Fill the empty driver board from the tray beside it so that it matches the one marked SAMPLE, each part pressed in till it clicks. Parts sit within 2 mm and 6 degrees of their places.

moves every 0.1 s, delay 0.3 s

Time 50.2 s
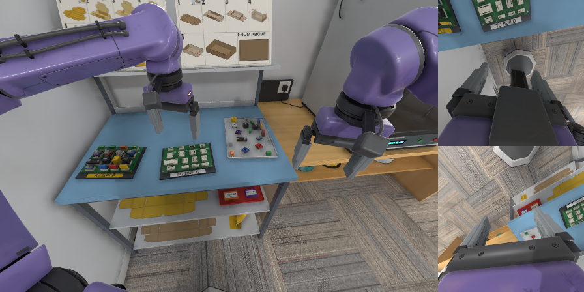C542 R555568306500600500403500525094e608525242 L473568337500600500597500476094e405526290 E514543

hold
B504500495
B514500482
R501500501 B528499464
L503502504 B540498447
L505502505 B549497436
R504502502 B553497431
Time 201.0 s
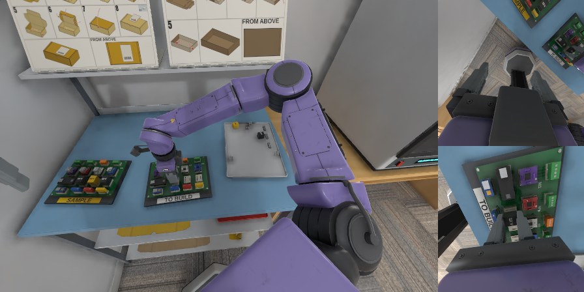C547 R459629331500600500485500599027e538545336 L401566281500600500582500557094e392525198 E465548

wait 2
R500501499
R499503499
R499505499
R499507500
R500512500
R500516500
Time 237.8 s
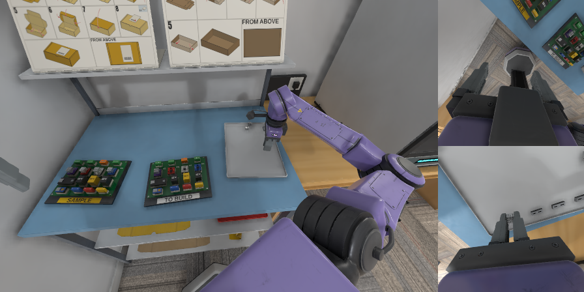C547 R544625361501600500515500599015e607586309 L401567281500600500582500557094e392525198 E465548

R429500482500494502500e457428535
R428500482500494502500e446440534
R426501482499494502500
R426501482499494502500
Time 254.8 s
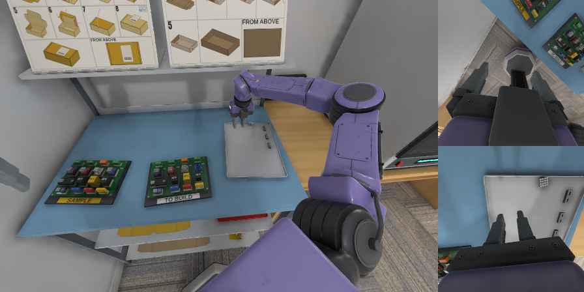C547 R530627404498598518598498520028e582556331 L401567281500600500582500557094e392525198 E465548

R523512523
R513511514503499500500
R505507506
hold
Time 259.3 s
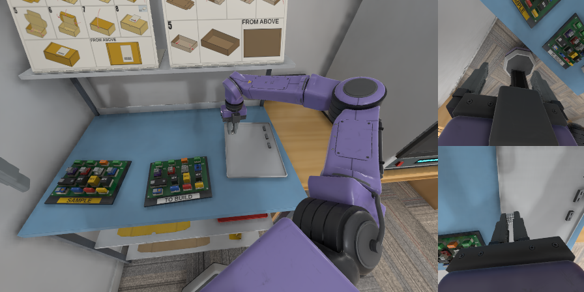C547 R510624379500600500598500518015e577552332 L401567281500600500582500557094e392525198 E465548

R456501448499501500500
R456501448499502500500
R456501448
R457503450
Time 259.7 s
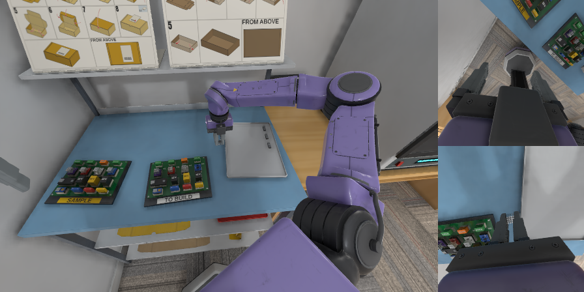C547 R497625365501600500599499517015e572549334 L401567281500600500582500557094e392525198 E465548

R464508457
R472512468500501501500
R484513480
R492510491
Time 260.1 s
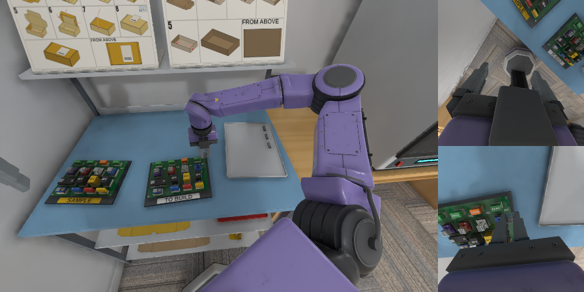C547 R484625349501600500599499516015e562546336 L401567281500600500582500557094e392525198 E465548

R498506497
hold
R500501500
hold
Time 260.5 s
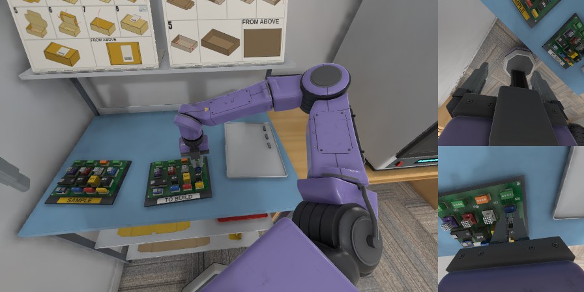C547 R479629344500600500599500515015e559547337 L401567281500600500582500557094e392525198 E465548

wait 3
R500501500
R500503500
R500505500
R500507500
R500511500
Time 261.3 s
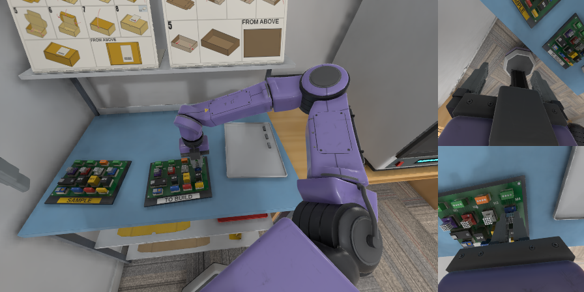C547 R479629344500600500599500515015e558547337 L401567281500600500582500557094e392525198 E465548

R500515500
R500513500
hold
R500505500
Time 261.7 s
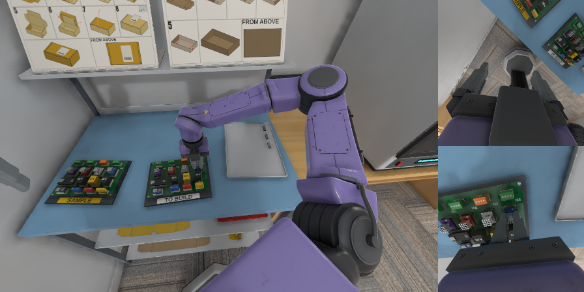C547 R479631344500600500599500515015e558548338 L401567281500600500582500557094e392525198 E465548

R500499500
R500498500
hold
hold
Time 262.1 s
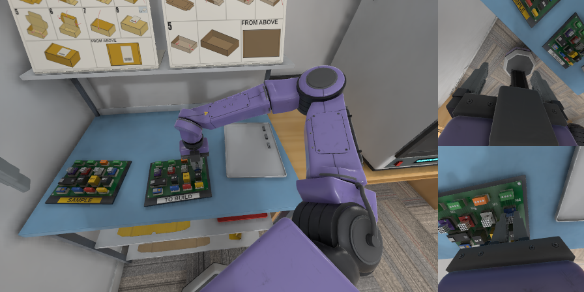C547 R479632344500600500599500515015e558548338 L401567281500600500582500557094e392525199 E465548

hold
hold
R500498500500500500510
R500498500500500500509
hold
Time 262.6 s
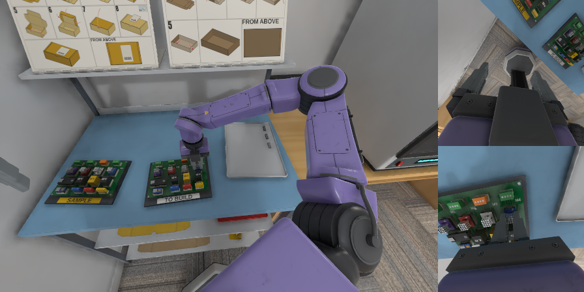C547 R480632344500600500599500515015e558548337 L401567281500600500582500557094e392525198 E465548

R500500500
R500499500
R500493500
R500485500
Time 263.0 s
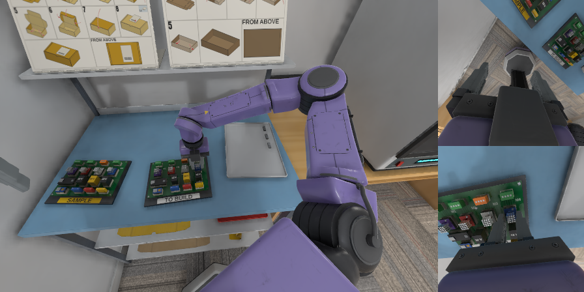C547 R479631344500600500599500515024e558548337 L401567281500600500582500557094e392525198 E465548

R501472501
R504463502500500500536
R511459507
R521463512
R531474519
